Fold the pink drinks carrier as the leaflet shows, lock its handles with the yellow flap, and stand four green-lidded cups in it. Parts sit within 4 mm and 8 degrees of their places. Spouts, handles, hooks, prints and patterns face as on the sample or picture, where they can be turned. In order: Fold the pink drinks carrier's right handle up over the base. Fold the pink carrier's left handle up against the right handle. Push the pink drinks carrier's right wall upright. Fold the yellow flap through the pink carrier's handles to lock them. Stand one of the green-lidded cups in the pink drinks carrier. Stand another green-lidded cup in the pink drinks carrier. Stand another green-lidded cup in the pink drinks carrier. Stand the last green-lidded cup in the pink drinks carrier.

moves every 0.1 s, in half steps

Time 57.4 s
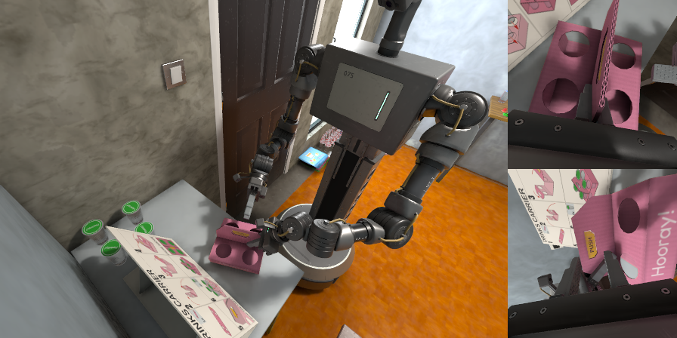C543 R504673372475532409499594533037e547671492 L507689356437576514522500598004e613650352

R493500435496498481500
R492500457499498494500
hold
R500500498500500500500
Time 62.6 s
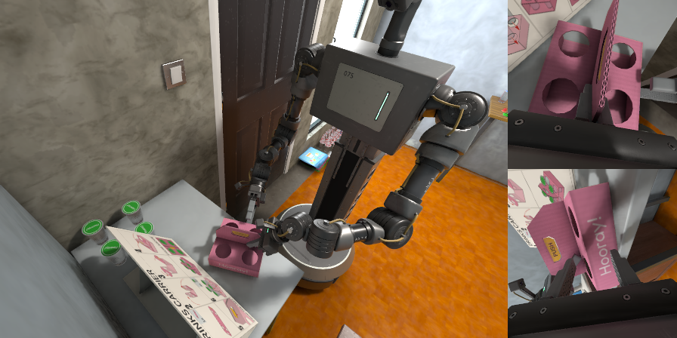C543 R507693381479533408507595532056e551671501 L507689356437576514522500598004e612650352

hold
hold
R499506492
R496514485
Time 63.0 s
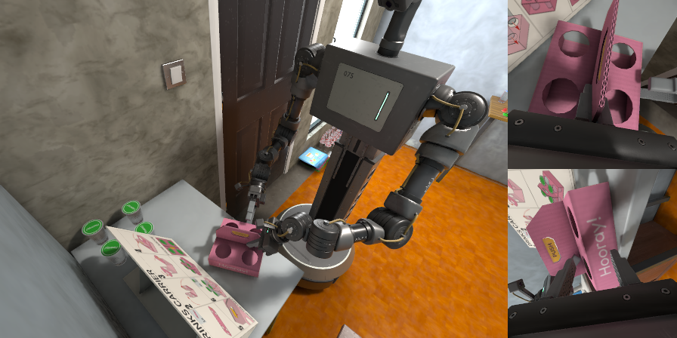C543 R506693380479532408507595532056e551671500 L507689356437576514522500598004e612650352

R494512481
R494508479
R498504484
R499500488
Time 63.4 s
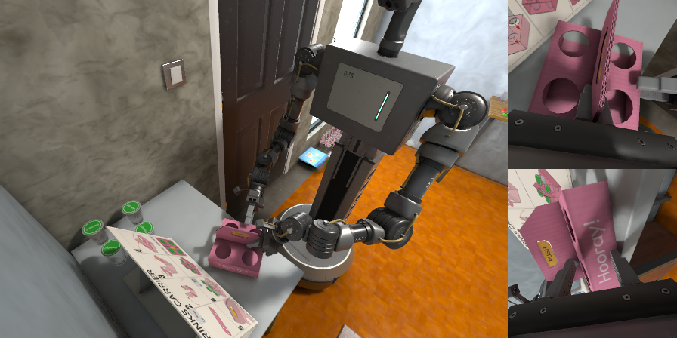C543 R505695376479533408507594532056e550671497 L507689356437577514522500598004e612650352

R499498492
L500502502
R500500504
R503496512
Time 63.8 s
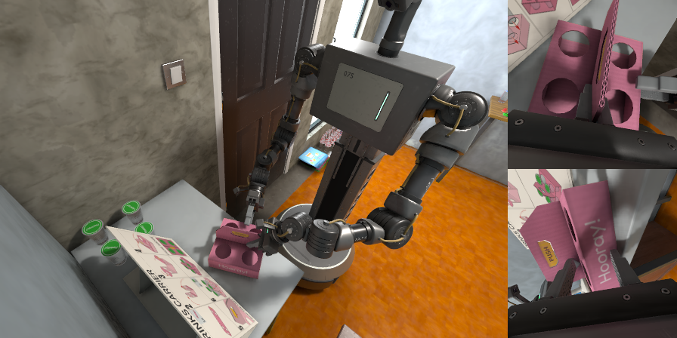C543 R505695376479533408507594532056e549671496 L507690356437577514522500598004e612650352

R505478525
R507454531500500500495
R504426517
R497408492500500500495
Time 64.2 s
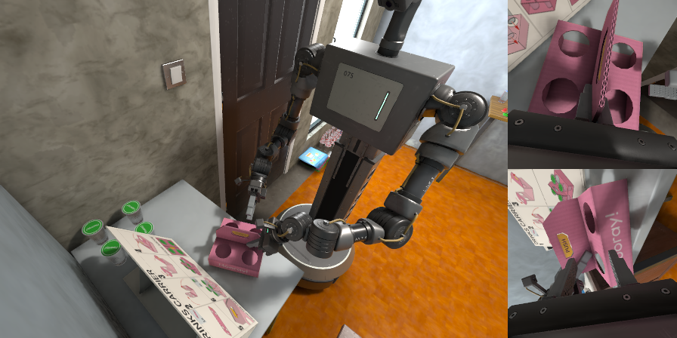C543 R506686381479533408507594532051e550671501 L507690356437576514522500598004e612650352

R489424455500500500495
R482452424
R483474416498500500495
R485488430
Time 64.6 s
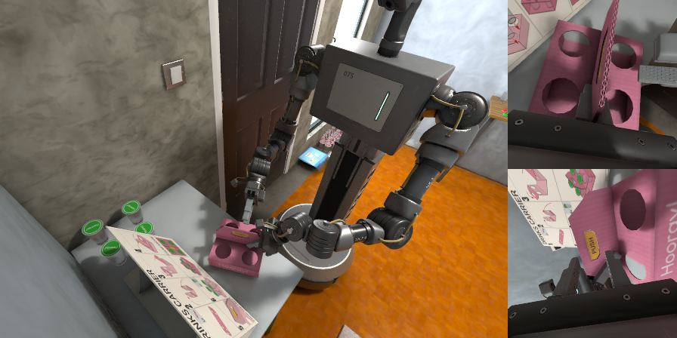C543 R503674365479532408507595531041e545670488 L507690356437577514522500598004e612650352

R492496461500500500495
hold
hold
hold
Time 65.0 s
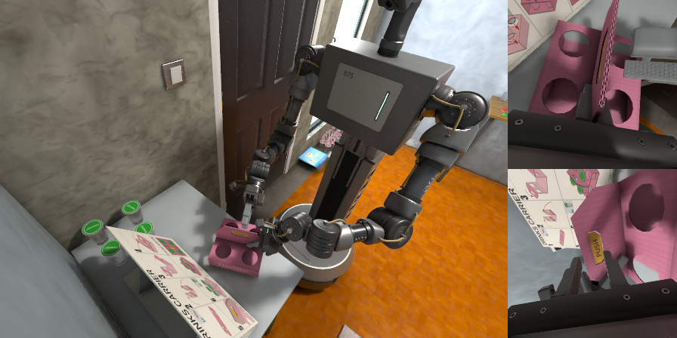C543 R502673363479532408507595532036e543669483 L507690356437576514522500598004e612650352

hold
R505502527500500500506e499502530
R512506558500500500515
R518520580
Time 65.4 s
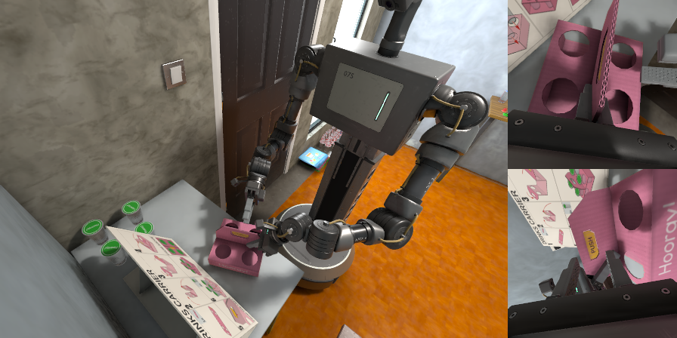C543 R504674370479533408507595532050e544670489 L507690356437576514522500598004e612649352

R519536584500500500512
R516566562
R509590533
R500584502
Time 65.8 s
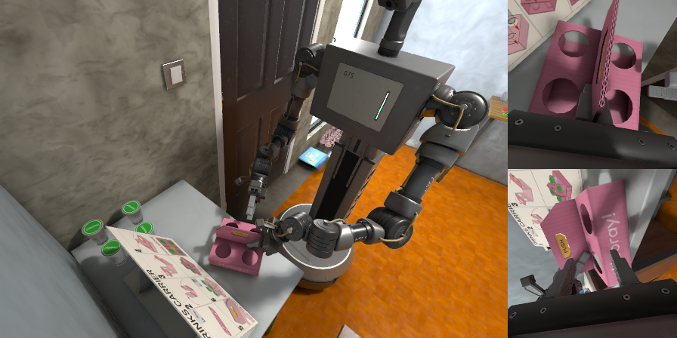C543 R507689382479533408507595532055e550671502 L507690356437576514522500598004e612650352

R496560483
R496530479 L501500506
R497510486 L503500514
R498500496 L505504525
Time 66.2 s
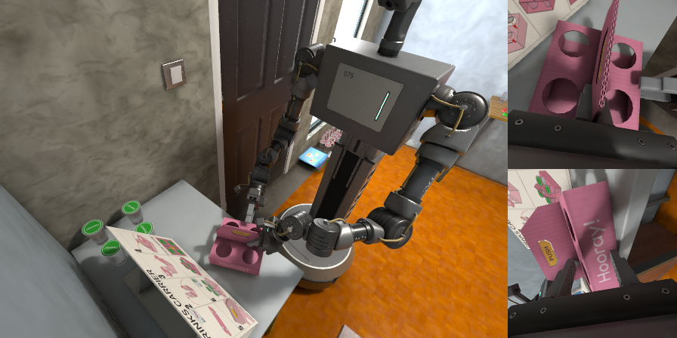C543 R506695378479533408507595532055e550671498 L508690357437577514522500598004e613650352

R502498504 L507512533
R503498510 L508526539
R503500510 L508536539
R501498506 L507540533
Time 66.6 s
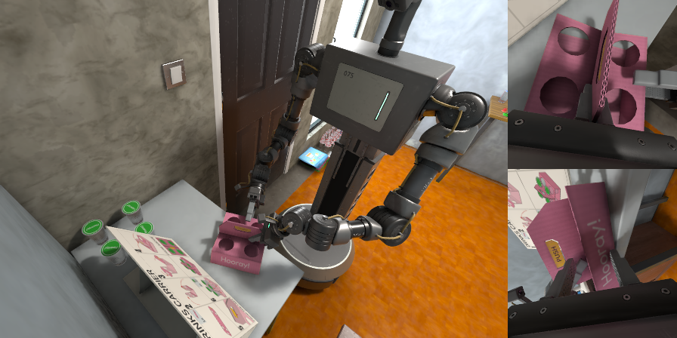C543 R506695380479533408507594532055e551671500 L509694364437576514522500598004e615654356

R502498504 L505538525
L504530515
L502520504
hold
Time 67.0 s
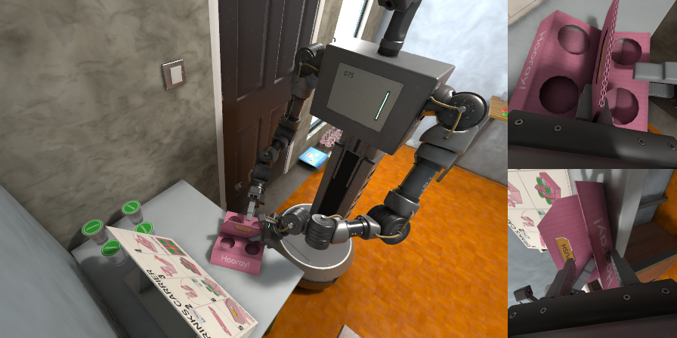C543 R506695381479533408507594532055e551671501 L510699367437576514522500598004e617656359

hold
R498498498
L500502496
R498498496 L499490490
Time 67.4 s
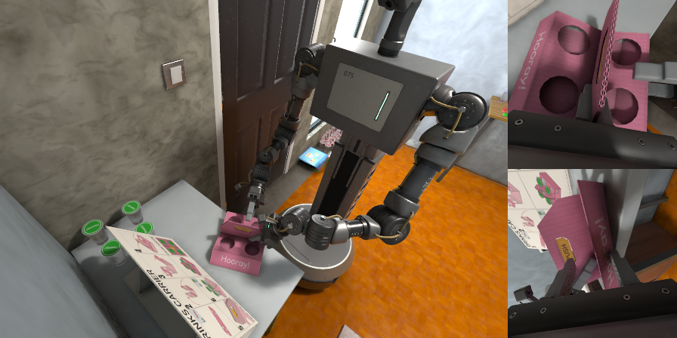C543 R506695381479533408507594532055e551671501 L509699367437576514522500598004e617655358

L498478484
R499500494 L497468476
R497500490 L495464469
R497502486 L492470465
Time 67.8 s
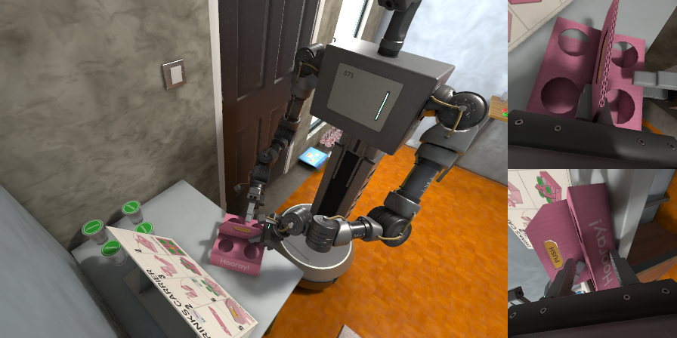C543 R506695379479533408507595532055e550671499 L509691361437576514522500598004e615653355

R498502484 L491480467
R497500486 L493490473
R499500490 L496498481
R498500496
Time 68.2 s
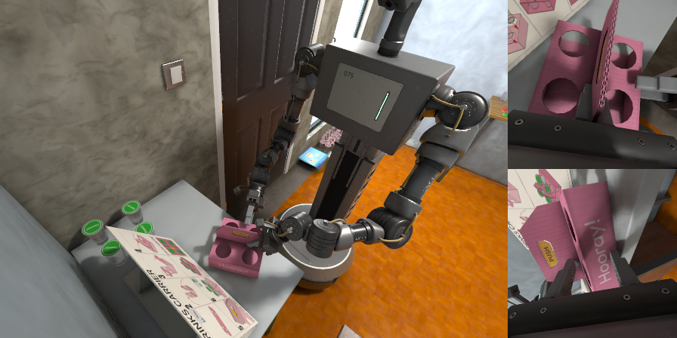C543 R505695376479533408507595532055e550671496 L507690356437577514522500598004e613650352

L498500496
R502500504
R503498510
R504488521
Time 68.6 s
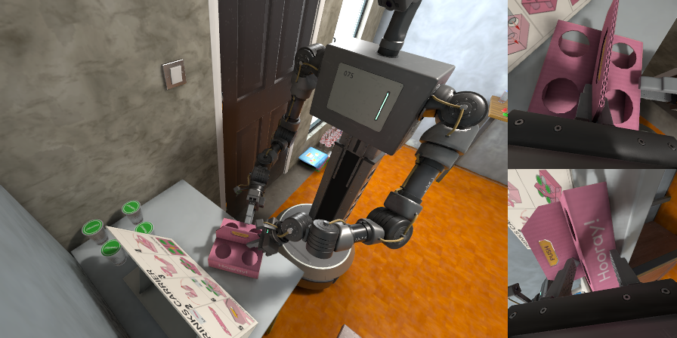C543 R505695377479533408507595532055e550671497 L507690356437577514522500598004e612649352

R505478527
R504484519
hold
R500500500
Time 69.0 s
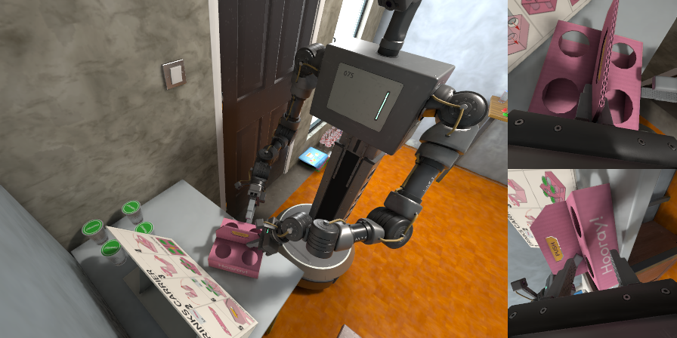C543 R506692381479533408507594532055e551671501 L507689356437576514522500598004e612649352

hold
hold
hold
R500476500500500500497
R500448498500500500495
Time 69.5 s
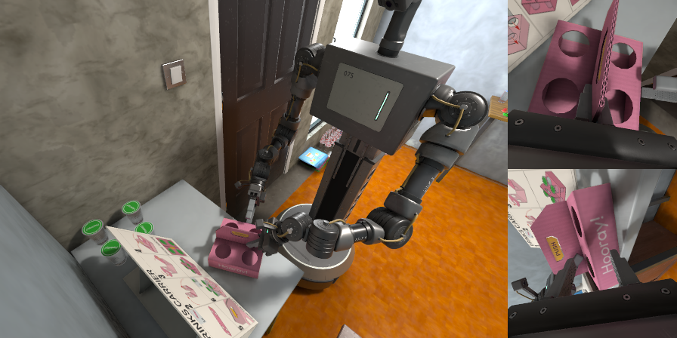C543 R506690381479533408507594532055e551671501 L507690356437576514522500598004e612649352

R497426490
R494422477500500500495
R487440448
R484468426500500500495
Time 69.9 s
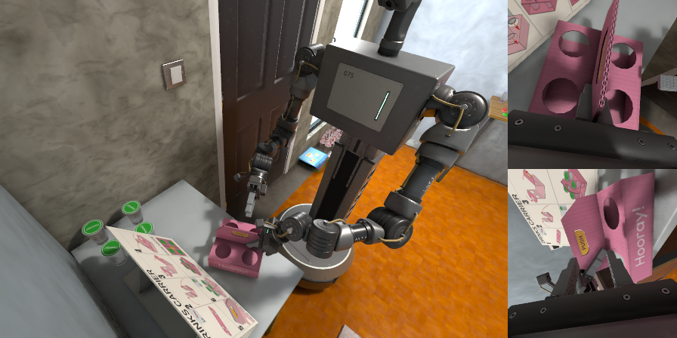C543 R505676377479533408507594532045e547670495 L507689356437576514522500598004e612649352

R484486424
R488494438500500500496
R493496467
hold
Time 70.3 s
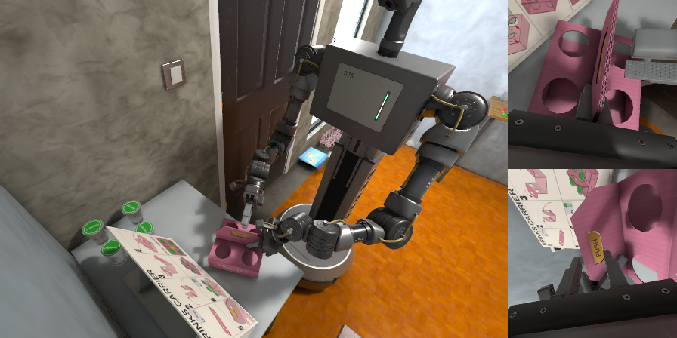C543 R502673363479533408507594532036e543669482 L507690356437576514522500598004e612649352

hold
hold
hold
R497502490500498500497
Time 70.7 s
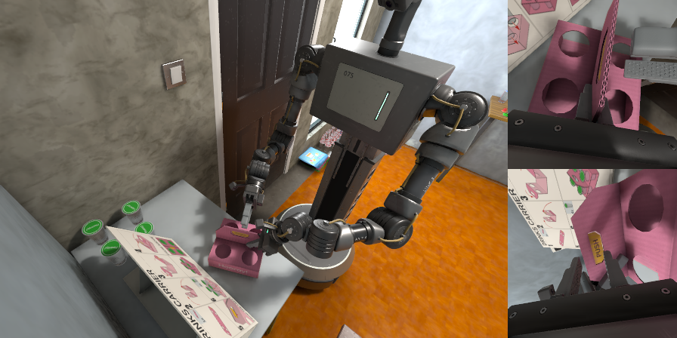C543 R502673362479533408507594532036e544669482 L507690356437576514522500598004e612649352

R496504481
R495504475
R495502475e490496481
R496500477e490496483
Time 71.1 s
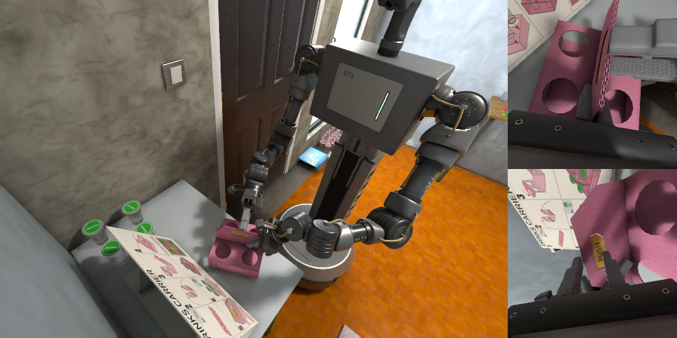C543 R501674358480533408507594532033e542668478 L507690356437577514522500598004e612650352

R496498481
R497496486 L502496502
R497490492498500500496 L502492504
R497488494 L501488508
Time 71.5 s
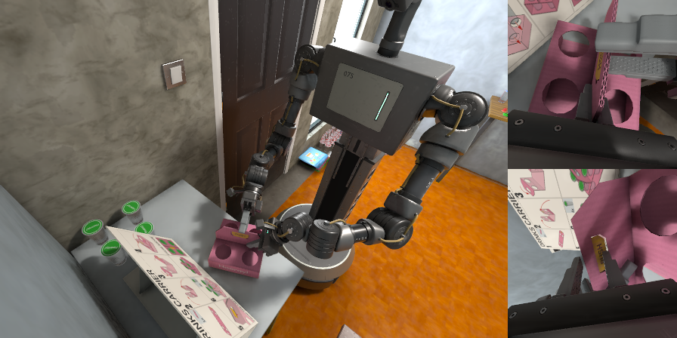C543 R501673355480533408507594532033e540668476 L507689355437577514521500598004e612649352

R496490496498502500495 L501490510
R498494496498502502497
R499498494494500501496 L503498510
R499498492481500504500
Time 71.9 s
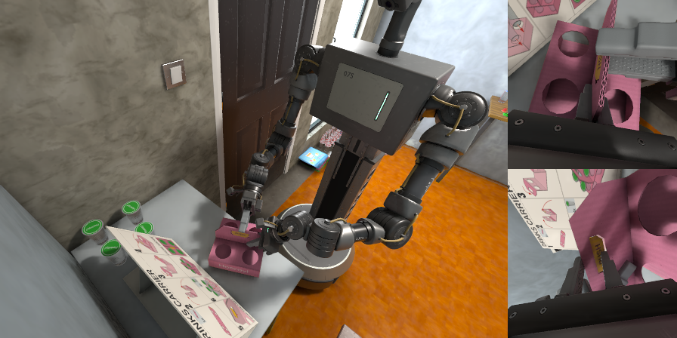C543 R501673355480532407507595531027e541668476 L507688356437577513520500598004e612649352

R497496494469500507500 L501498512
R496496496467502509495 L501500514
R498494498471502509505
R500494498475502507505
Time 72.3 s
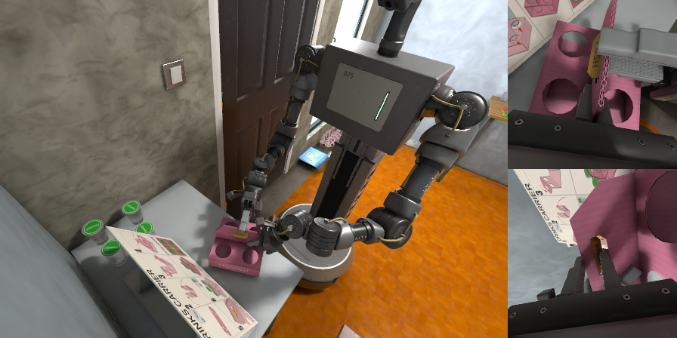C543 R500672355479512403503599511024e544669479 L507688356437577514521500598004e612649352

R500494498477502506505
R500496498485500504505
R498496498494500501510 L502498504
R498496496504500500507 L501498506
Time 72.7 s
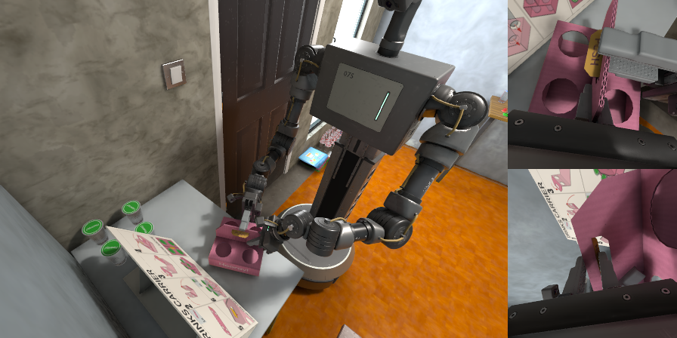C543 R501671355478502402501600502022e545669479 L507688357437576514521500598004e612650352

R497496494510500499500
R497498492512500497500 L501500506
R501500494510500497495
R500500498502500500500 L502500504
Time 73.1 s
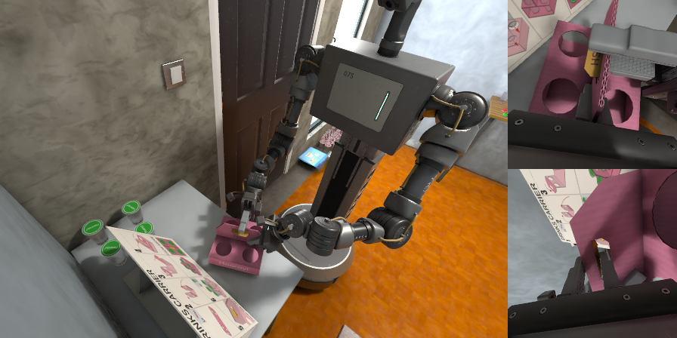C543 R500671354478509403502600509024e544669478 L507687357437576514522500598004e612650352

R500496498494500501495
R500496500483500504500
R500496500477500506495
R500498500483500504500
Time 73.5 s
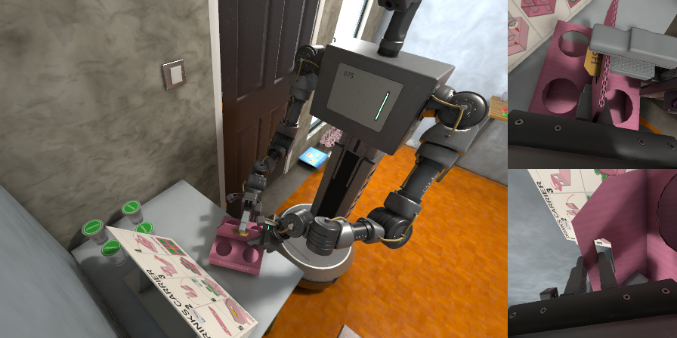C543 R500671354479503402500600503019e545669478 L508688357437576514522500598004e612650352

R500498500492500501500
R500498500496500500495
hold
hold
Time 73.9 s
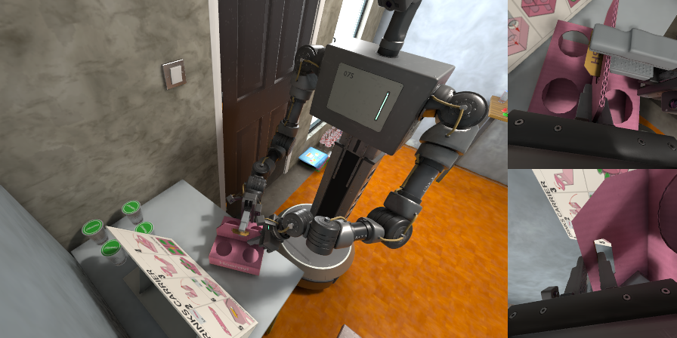C543 R500671355479499402500600499018e545669478 L508688357437577513521501598004e613650352

R503502492500500500510 L500500496
R504502484502500500500 L503500490
R506506481 L503502486
R503508486 L504506484
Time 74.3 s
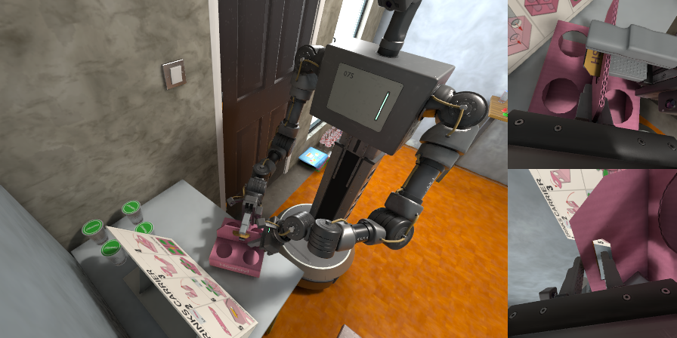C543 R501672352479500402500600500028e545669476 L508688356437576514522500598004e613650351

R503506492 L503506490
R500504498 L500506498500500500510
hold
hold
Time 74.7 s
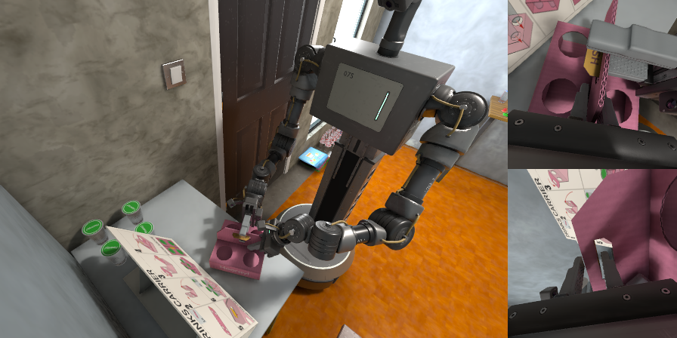C543 R501673351479499402500600500028e545669475 L508689355437576514522500598014e613650351

hold
R502500504 L504496498500500500509
R506500523 L515484496
R509500547502502500504 L529466493500498500518
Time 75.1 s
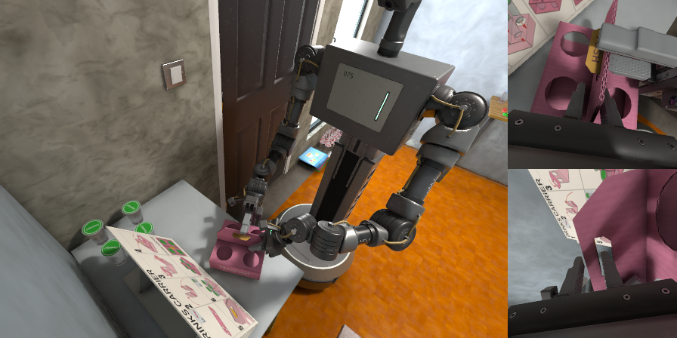C543 R502673354478500402500600500028e546669477 L510687354437576514522500598030e614650350

R509502565513504509500 L549446491500492502500
R505504571524506521509 L562436488500482504517
R496506554533508530500 L566444489499466508500
R489508531540508536506 L562460488499452512512
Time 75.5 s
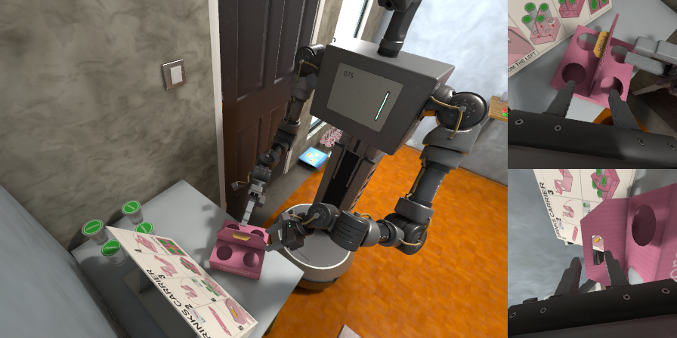C543 R502674366473512404487598516037e549671489 L521676352433574504508501600054e623652349

R480508516544508539500e485498504 L557472490499446512500
R474508513546508539507 L553476492499446512506
R470504515546506537500 L543478492501454510500
R468500521547502535506 L535484496501466508500
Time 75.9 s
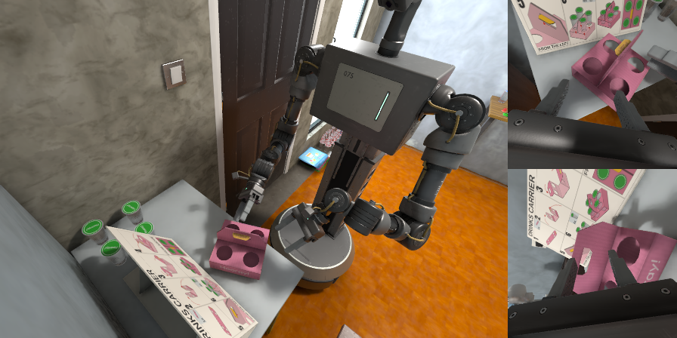C543 R496675370461536415460576551056e546670488 L533670350430568476468500595072e635660357

R461500526549498535500 L518492498500482504500
R452496531549496533506
R448494537549492531500 L500498498
R441492540551488530506
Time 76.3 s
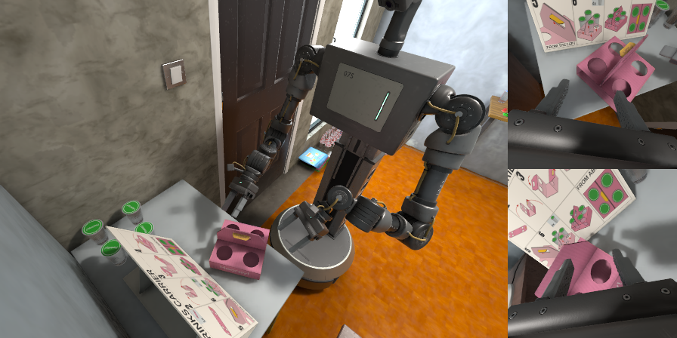C543 R486674377453554430442541570068e536668487 L535669349431567473463500593072e639662358

R441490542551486528500
R441488544550486525504
R450490539542490521500
R461492528533492516500
